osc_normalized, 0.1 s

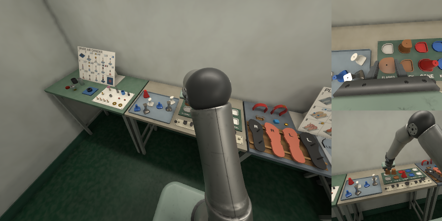R 648 224 127, 60 2 -80, 3 -100 1, 43. Base. Camera 6 175 706, 63 22 -75, 33 -94 0

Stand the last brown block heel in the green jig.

[0.011, -0.141, -0.062, 0.000, 0.000, 0.000, 0.40, 0.000, 0.000, 0.000]
